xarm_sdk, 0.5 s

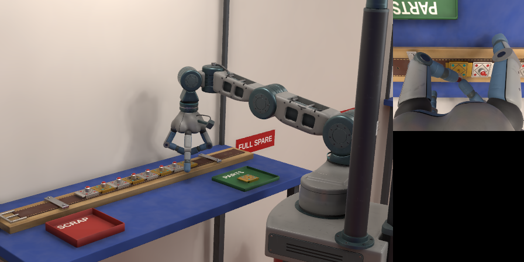R 583 -208 48, 1 0 -100, 88 47 1, 8, tips 0 -13 127, 100 0 155, 0 13 128, -99 0 155. Base. Camera -378 1567 703, 45 -85 -27, -88 -47 2
arm.set_servo_cartesian([582.6, -207.6, 48.3, 179.7, 0.4, 118.1])
arm.set_gripper_position(40)
arm.move_thumb(0.0, -13.3, 127.4)
arm.move_index(99.7, 0.0, 154.8)
arm.move_middle(0.0, 13.3, 127.7)
arm.move_ring(-99.4, 0.0, 154.7)
base.move(0.0, 0.0, 0.0)

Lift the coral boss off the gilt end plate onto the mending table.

arm.set_servo_cartesian([582.5, -207.9, 54.1, 179.7, 0.4, 118.1])
arm.set_gripper_position(0)
arm.move_thumb(0.0, -0.3, 115.8)
arm.move_index(101.2, 0.0, 153.9)
arm.move_middle(0.0, -4.6, 107.2)
arm.move_ring(-101.7, 0.0, 153.4)
